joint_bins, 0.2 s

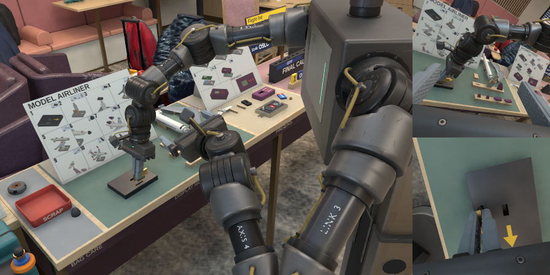R joints 80 14 -111 62 -52 3 -91, 641 -135 57, 13 18 -97, 79 -62 0, 5. L joints 35 42 -42 142 -34 -32 -88, 441 55 345, 51 -84 -19, -78 -55 30, 110. Torso joints 879. Base. Camera 319 826 787, 8 -85 -52, -100 -7 -3

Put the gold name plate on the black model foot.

128 127 128 127 128 129 128 0 128 128 128 128 128 129 128 255 128 128 128 128
